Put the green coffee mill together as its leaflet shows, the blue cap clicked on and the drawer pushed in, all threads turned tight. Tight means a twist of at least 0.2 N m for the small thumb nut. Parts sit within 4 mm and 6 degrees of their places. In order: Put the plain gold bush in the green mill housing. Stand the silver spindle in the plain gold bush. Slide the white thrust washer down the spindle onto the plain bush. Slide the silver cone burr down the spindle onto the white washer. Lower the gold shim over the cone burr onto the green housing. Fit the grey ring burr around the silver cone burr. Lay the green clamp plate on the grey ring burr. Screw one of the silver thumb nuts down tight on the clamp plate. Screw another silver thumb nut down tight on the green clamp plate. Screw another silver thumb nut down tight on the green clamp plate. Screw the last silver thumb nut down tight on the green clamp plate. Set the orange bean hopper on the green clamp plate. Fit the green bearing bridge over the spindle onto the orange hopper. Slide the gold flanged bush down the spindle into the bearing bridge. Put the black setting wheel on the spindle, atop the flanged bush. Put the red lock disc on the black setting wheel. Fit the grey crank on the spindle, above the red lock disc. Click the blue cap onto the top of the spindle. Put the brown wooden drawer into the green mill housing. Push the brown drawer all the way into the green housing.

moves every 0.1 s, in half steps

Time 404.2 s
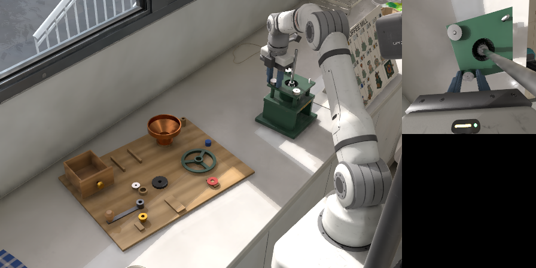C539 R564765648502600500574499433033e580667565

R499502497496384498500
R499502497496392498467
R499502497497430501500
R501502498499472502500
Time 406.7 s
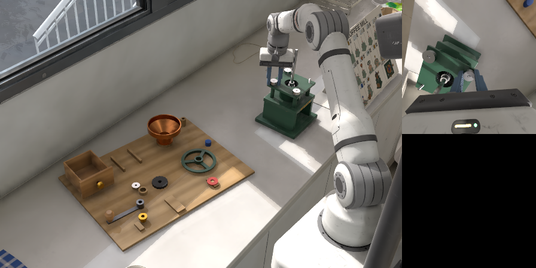C539 R564765648501600500402501519025e580667565

R502504496501618498500
R502504496503618499500
R502504496504618497500
R502504496503618499500
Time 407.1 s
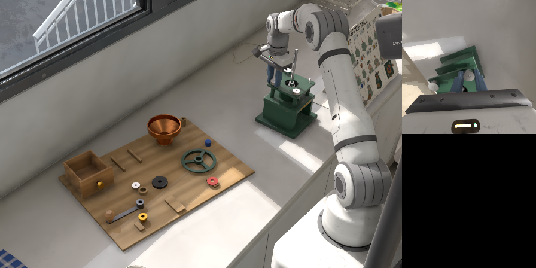C539 R564765648502600501448500586025e580667565

R502504496502618501500
R502504496502620501500
R502504496503620499500
R502504496503618499500
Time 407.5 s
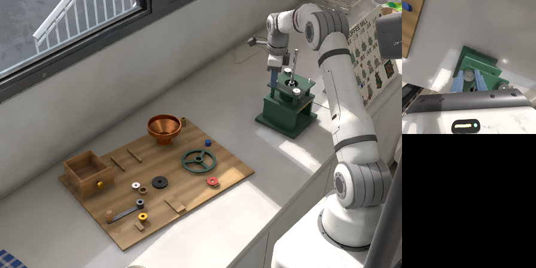C539 R564765648502600500529499596025e580667565

R501504498503618499500
R501504498503618499500
R501504498503602499510
R501504498501526498508
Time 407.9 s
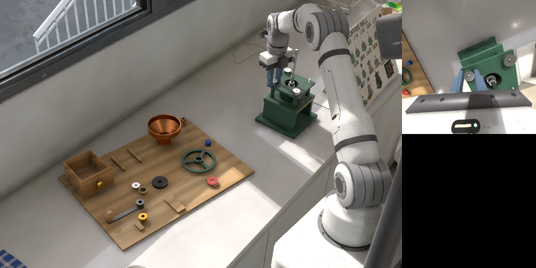C539 R564765648501600500585499552025e580667565

R501504498500442500500
R501504498498396499500
R502504496498386499500
R498504499497386501500
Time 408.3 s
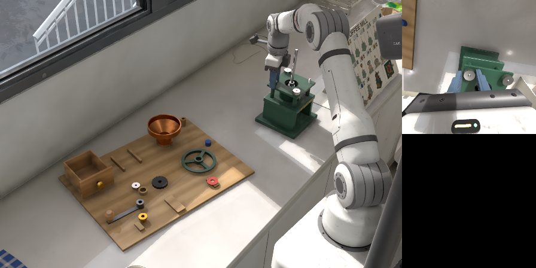C539 R564765648502600501530499595033e580666565

R497504501496386500500
R499504502497384501500
R497504501497384501500
R496504498496384500500
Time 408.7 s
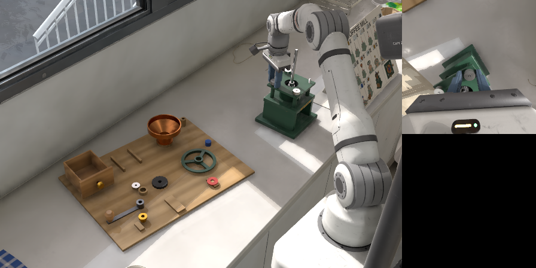C539 R564765648502600501450500586033e580666565

R498504499496384500500
R498504499496384500500
R497504496496384500500
R498504495494384499500
